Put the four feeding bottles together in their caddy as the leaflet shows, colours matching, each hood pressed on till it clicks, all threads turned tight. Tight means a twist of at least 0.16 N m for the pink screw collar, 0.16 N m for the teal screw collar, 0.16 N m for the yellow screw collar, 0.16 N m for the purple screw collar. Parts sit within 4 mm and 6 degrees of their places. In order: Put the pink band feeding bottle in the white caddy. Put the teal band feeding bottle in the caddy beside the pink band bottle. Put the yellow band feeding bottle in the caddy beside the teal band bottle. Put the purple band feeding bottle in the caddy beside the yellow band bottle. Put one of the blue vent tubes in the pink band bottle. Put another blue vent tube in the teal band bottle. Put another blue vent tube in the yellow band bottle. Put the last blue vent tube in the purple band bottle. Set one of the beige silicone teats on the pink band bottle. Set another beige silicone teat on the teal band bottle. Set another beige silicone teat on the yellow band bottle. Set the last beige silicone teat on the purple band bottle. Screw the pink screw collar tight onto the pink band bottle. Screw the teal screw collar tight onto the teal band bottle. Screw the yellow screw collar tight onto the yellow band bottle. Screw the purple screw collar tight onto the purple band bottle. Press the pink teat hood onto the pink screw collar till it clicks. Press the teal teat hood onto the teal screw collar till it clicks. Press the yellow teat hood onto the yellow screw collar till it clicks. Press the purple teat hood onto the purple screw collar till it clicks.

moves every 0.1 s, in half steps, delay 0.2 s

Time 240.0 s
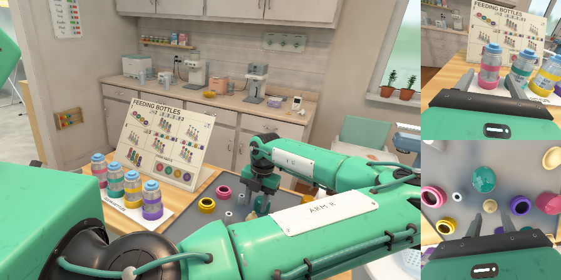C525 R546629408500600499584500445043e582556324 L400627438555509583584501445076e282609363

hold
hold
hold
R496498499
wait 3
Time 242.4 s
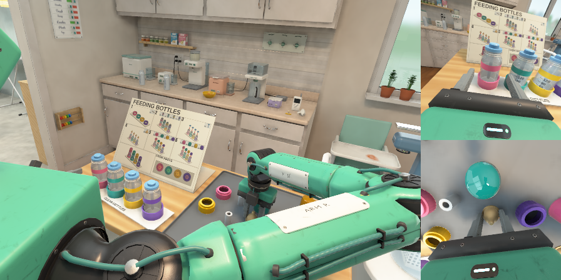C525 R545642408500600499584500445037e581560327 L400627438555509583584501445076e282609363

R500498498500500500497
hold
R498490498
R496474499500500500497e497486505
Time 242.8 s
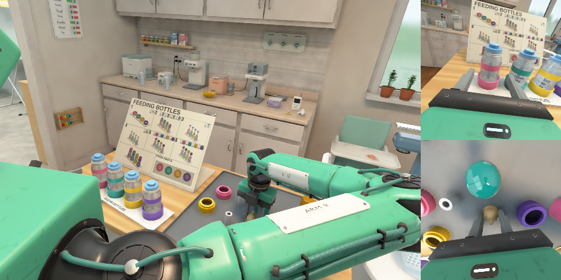C525 R545642408500600500584500445033e581560327 L400627438555509583584501445076e282609363

R482454502
R461434509
R435434515500500498497
R414446522
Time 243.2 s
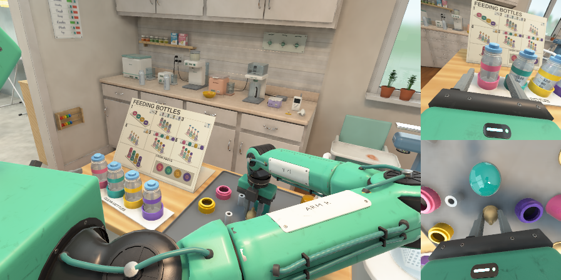C525 R544636409500600500584500445031e581557327 L400626438555509583584501445076e282609363

R403460525e465468569
R397468526e459466572
R397472526e455470573
R396474524500500502497e449474573
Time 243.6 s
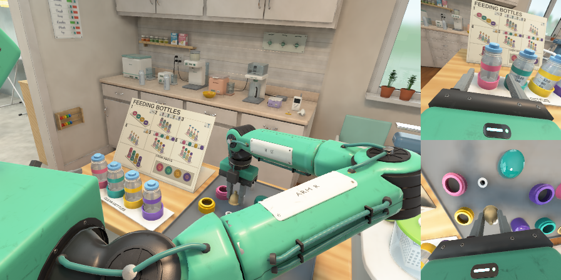C525 R527625414501600500584499445030e576551338 L400627438555509583584500445076e282609363

R397476526e443474574
R397476526e439476573
R397474526e435480571
R397474526e432482568
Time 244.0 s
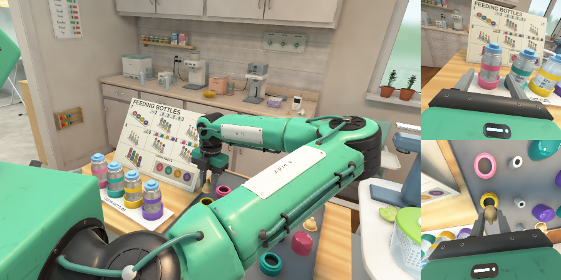C525 R505619420500600500583499445029e565545353 L400627438555509583584500445076e282609363

R399474526e428482564
R398476524e423484561
R398474524e419486557
R399474526e416488554
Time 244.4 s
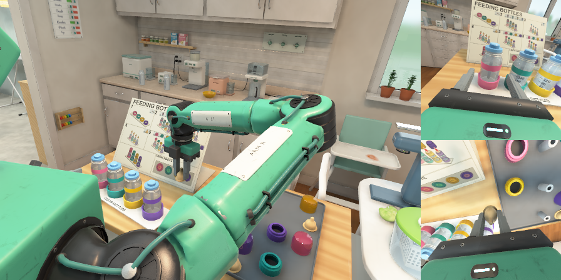C525 R482614426501600500583499445029e551540368 L400627438555509583584500445076e282609363

R399476526
R397478526
R397480526500500500500
R399482526e402498539
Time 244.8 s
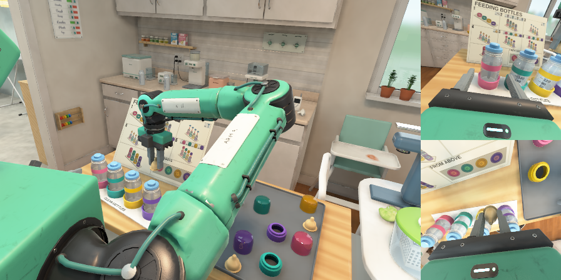C525 R460609433501600500584499445029e533537379 L400627438555509583584500445076e282609363

R399484526e402500534
R397484526e399506530
R397486526e397512526
R399486526e394514520
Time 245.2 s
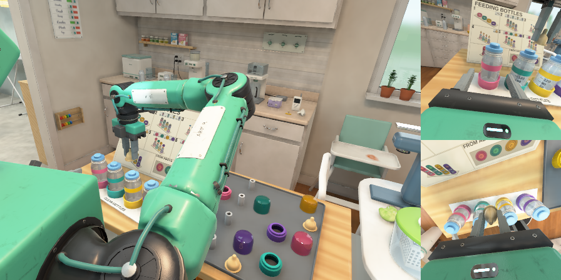C525 R437605439501600499584499445029e512536388 L400627438555509583584500445076e282609363

R406492525
R422502519
R445514513
R471520506
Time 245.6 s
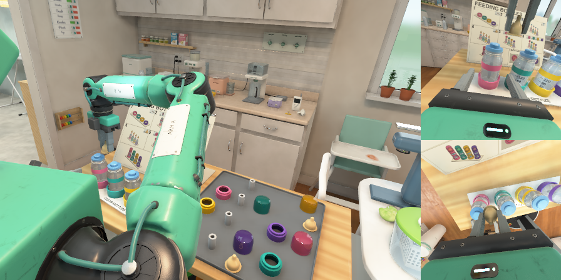C525 R415603446501600499583499445029e490539392 L399627438555509583584500445076e282609363

R490516501
R500508500
hold
hold
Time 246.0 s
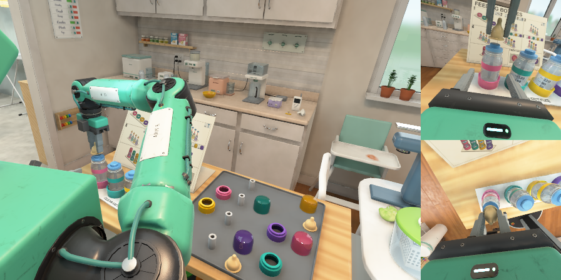C525 R407606448501600499584499445029e481542394 L399627438555509583584500445076e282609363

hold
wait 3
R505496495
hold
hold
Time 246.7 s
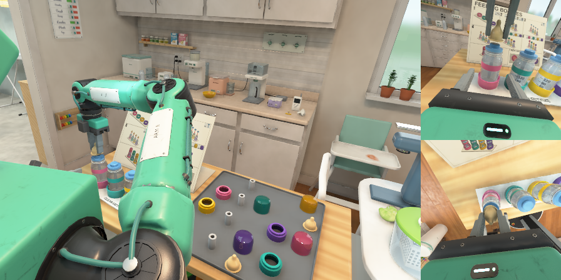C525 R406607448501600500584499445029e481543394 L400627438555509583584500445076e282609363

hold
R500506498
R500512498
R502510498
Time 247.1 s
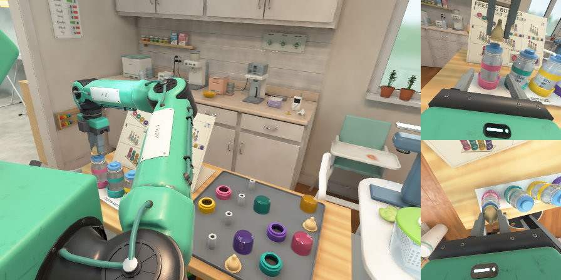C525 R407607448501600500584499445029e482542394 L400627438555509583584500445076e282609363

R502506498
R502504498
R502504498
hold
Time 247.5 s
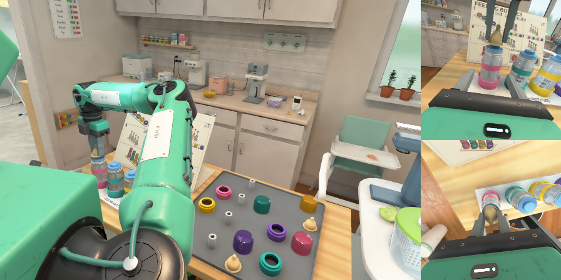C525 R407609448501600500584499445029e481544394 L400627438555509583584500445076e282609363

hold
hold
R501506496500500500505
R501510496
R502510498
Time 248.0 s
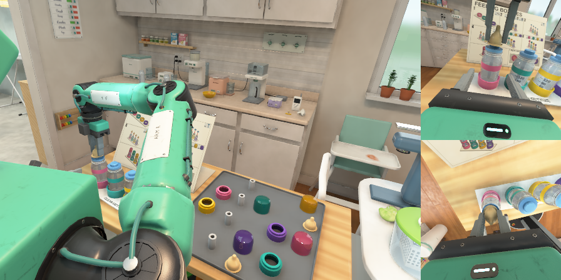C525 R407610448501600500584499445028e481544394 L400627438555509583584500445076e282609363

R502504498
hold
hold
hold
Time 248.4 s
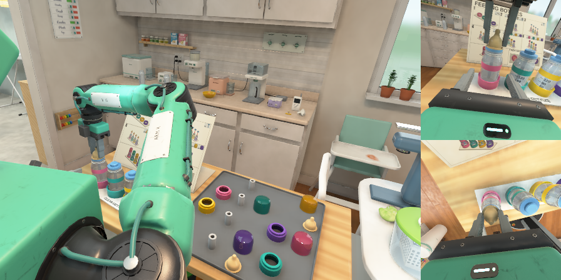C525 R407611448501600500584499445033e481545394 L400627438555509583584500445076e282609363

R502498498500500500511
hold
hold
hold
R504490497
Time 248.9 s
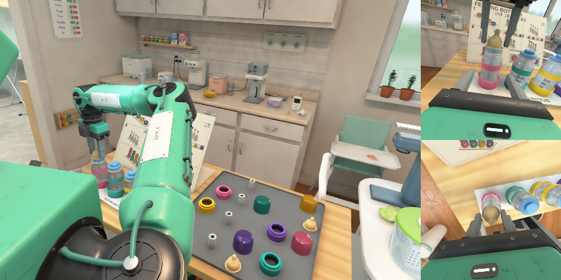C525 R407611448501600499584499445044e481545394 L400627438555509583584500445076e282609363

R504474497
R505450495
R511424490
R530422480
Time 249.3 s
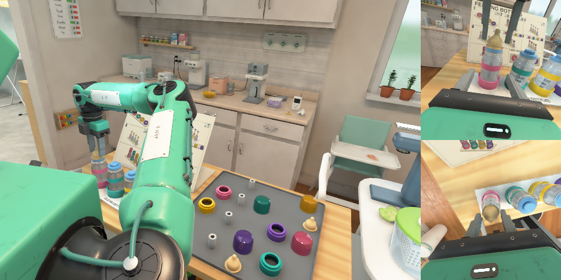C525 R407609448501600499584499445044e481544394 L400627438555509583584500445076e282609363

R555444462e560456484
R576476447e584462482
R587500442
R588512438
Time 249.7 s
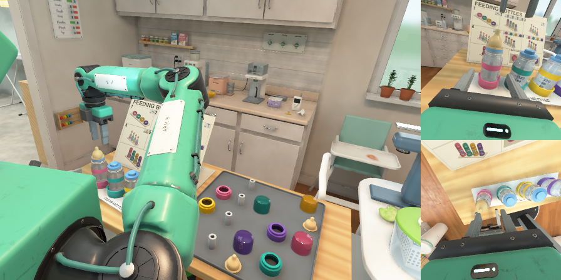C525 R415595442501600500584499445044e489535391 L399627438555509583584500445076e282609363

R588518438
R590518437
R590518437e594496465
R590518437e589496460
